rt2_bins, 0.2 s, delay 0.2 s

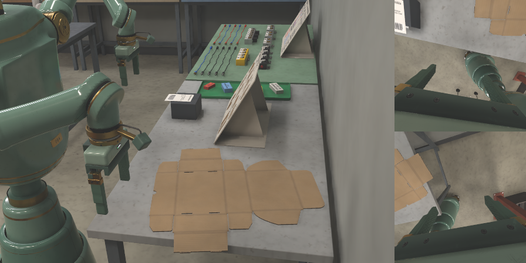R 495 -356 292, 0 0 -100, 0 -100 0, 110. L 260 362 272, 0 0 -100, 0 -100 0, 110. Base. Camera 852 -1053 805, -22 87 -45, 97 22 -4

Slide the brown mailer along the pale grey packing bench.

0 128 128 128 128 128 128 0 128 128 128 128 128 128 0 136 124 129
